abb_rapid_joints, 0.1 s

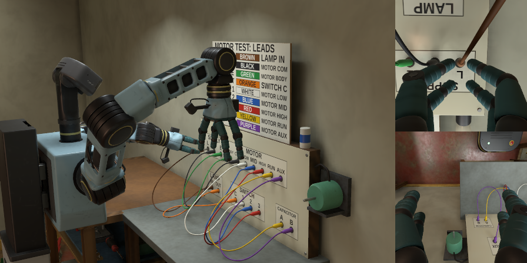R joints 18 135 4 93 -43 108 95, 320 -419 383, 0 0 -100, 0 100 0, 112, tips 19 -66 131, 19 66 131, -19 66 131, -19 -66 131. L joints 79 65 -76 129 24 -67 -16, 581 215 232, 94 0 -34, 0 100 0, 15, tips 18 16 131, 19 -16 131, -19 -16 131, -19 15 131. Torso joints 625. Base. Camera -304 -1501 691, 45 87 -20, 88 -47 -3
T_ROB_R: MoveAbsJ [18.1,135.5,4.0,93.3,-42.6,108.4,95.5], vmax, fine, tool0;
T_ROB_R: g_MoveTo 111.7;
T_ROB_R: Set_thumb [18.6,-65.9,131.1];
T_ROB_R: Set_index [18.6,65.7,131.2];
T_ROB_R: Set_middle [-18.6,65.7,131.2];
T_ROB_R: Set_ring [-18.6,-65.7,131.2];
T_ROB_L: MoveAbsJ [79.3,64.9,-75.6,128.7,24.2,-67.4,-16.2], vmax, fine, tool0;
T_ROB_L: g_MoveTo 15.3;
T_ROB_L: Set_thumb [18.3,15.6,130.8];
T_ROB_L: Set_index [18.6,-15.9,130.7];
T_ROB_L: Set_middle [-18.6,-16.1,130.9];
T_ROB_L: Set_ring [-18.6,15.3,131.3];
Set_torso [624.9];
Set_base [0.0,0.0,0.0];

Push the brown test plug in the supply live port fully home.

T_ROB_L: MoveAbsJ [76.3,66.4,-76.6,131.1,15.1,-66.0,-11.7], vmax, fine, tool0;
T_ROB_L: g_MoveTo 8.3;
T_ROB_L: Set_thumb [18.3,11.7,130.8];
T_ROB_L: Set_index [18.6,-12.0,130.7];
T_ROB_L: Set_middle [-18.6,-12.1,130.9];
T_ROB_L: Set_ring [-18.6,9.3,130.8];
Set_base [0.1,-0.2,0.0];
